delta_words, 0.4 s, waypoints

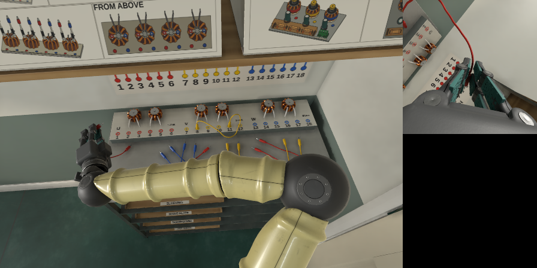R -362 625 412, -40 26 88, -38 -92 10, 10. Base. Camera 965, -2 84 54, 100 3 0

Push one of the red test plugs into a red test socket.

R left 2 up 77 near 6 tipaway 8 ccw 2 tipleft 16 close 4 B500500500
